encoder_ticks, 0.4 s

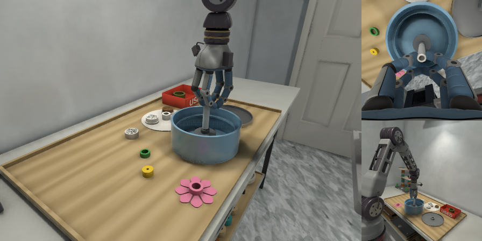R joints -18 19 117 0 44 131, 743 147 154, 0 0 -100, -38 -92 0, 11, tips 18 -13 146, 18 14 146, -18 5 144, -18 -6 143. Torso joints 361. Base. Camera 509 640 362, 50 -75 -44, -83 -56 1
1839,2268,3376,2048,2548,3537,11,18,-13,146,18,14,146,-18,5,144,-18,-6,143,361,0,0,2048

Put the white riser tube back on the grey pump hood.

1830,2279,3361,2045,2552,3895,0,18,-12,146,18,12,146,-18,4,143,-18,-5,143,361,0,0,2048
